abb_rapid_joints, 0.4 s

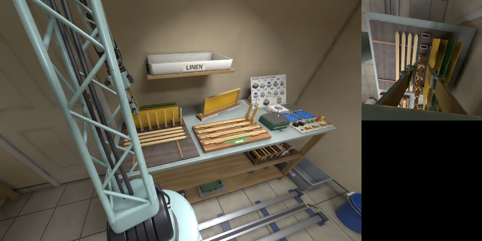R joints 82 17 114 -13 51 -72, 59 -610 211, -18 1 -98, -2 -100 0, 34. Torso joints 35. Base. Head -106 37. Camera -44 126 629, -22 -77 -60, -96 27 0
MoveAbsJ [81.8,17.3,114.0,-12.8,51.3,-72.4], vmax, fine, tool0;
g_MoveTo 34.0;
Set_torso [35.3];
Set_base [0.0,0.0,0.0];
Set_head [-105.7,37.1];

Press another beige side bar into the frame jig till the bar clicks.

MoveAbsJ [82.0,18.2,115.0,-13.2,49.2,-72.1], vmax, fine, tool0;
Set_base [-0.1,0.1,0.0];
